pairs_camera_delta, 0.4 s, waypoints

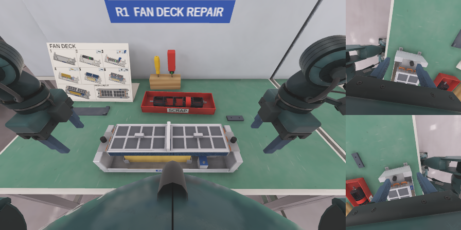R 245 58 354, 0 68 73, -1 73 -68, 70. L -280 58 356, 2 67 74, 0 -74 67, 70. Base. Head 0 47. Camera 496, 0 -68 -73

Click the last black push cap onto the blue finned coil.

done
